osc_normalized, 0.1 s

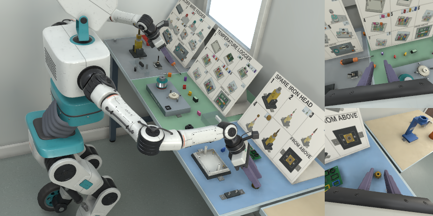R 543 -678 37, 46 -41 -79, -67 -75 0, 39. L 585 146 130, 56 -10 -82, -18 -98 0, 38. Base. Camera -410 -1479 1172, 42 70 -58, 88 -46 9

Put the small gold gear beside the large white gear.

[0.000, -0.003, -0.012, 0.000, 0.000, 0.000, 0.51, 0.000, 0.000, 0.000, 0.000, 0.000, 0.000, 0.41, 0.000, 0.000, 0.000]
